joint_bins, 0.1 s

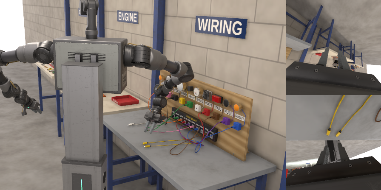R joints 67 43 -115 93 -61 19 -13, 299 -287 89, -57 28 -77, -47 -88 3, 30. L joints 19 84 -84 110 20 -14 70, 383 487 137, 69 -18 -71, 26 97 0, 30. Torso joints 936. Base. Camera -1596 -484 865, 95 12 -27, 13 -99 3

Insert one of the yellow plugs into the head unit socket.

122 133 133 129 135 127 137 70 128 128 128 128 128 128 128 69 128 128 128 128
